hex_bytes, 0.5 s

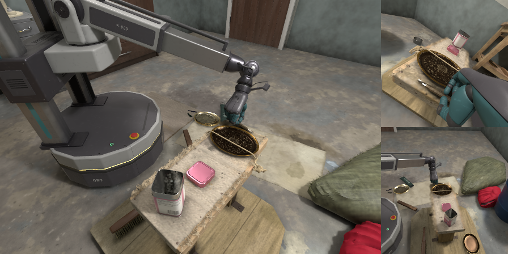R 193 542 664, 10 99 -10, -66 -1 -75, 0, tips 18 37 104, 19 56 103, 7 35 83, -8 31 74, -18 31 67. Camera 549, -1 64 77, 100 2 0

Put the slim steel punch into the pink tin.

80C80079D800800800FFF80083F7EE8037D17EB8017F47E68027F47F08077FF7E8
